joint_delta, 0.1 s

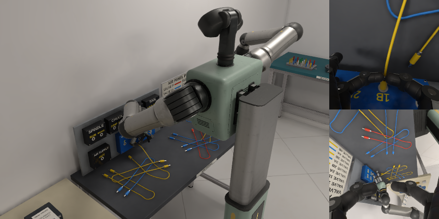R joints 36 114 -54 108 -52 46 -59, 345 -493 346, 18 55 -82, -95 32 0, 20, tips 0 -20 129, 23 99 132, 0 18 131, -23 103 129. L joints 52 7 -67 62 -69 -48 38, 588 7 59, 24 0 -97, -6 100 -2, 1, tips 0 11 129, 23 -78 145, 0 -8 131, -23 -87 141. Torso joints 875. Base. Camera -526 971 1077, 60 -65 -47, -74 -67 -2

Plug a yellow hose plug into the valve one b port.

R499499501499499500500500t500500500i500505495m500500500r500500500 L495501508505504486527499t500491495i500500500m500515490r500499500 B501500500
